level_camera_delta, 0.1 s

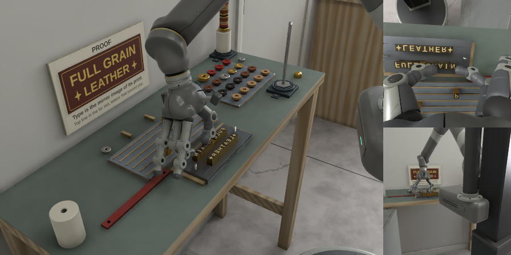R -1 593 760, 22 96 -19, -58 -3 -81, 37, tips 0 -33 157, 30 119 162, 0 27 160, -30 119 161. Base. Camera 631, -2 57 82, 100 3 0

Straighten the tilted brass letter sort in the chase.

R500495500500501500502t500497502i500505496m500499500r500504497 B500500500
